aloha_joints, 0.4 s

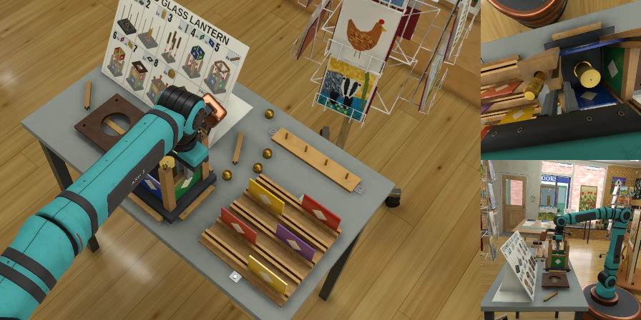R joints -11 -8 110 0 78 12, 559 97 111, 0 0 -100, 1 100 0, 13. Camera 78 -397 1172, 46 32 -83, 62 -78 4
[-0.193, -0.143, 1.926, 0.000, 1.356, 0.208, 0.12]

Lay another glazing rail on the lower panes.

[-0.192, -0.142, 1.929, 0.001, 1.354, 0.206, 0.23]
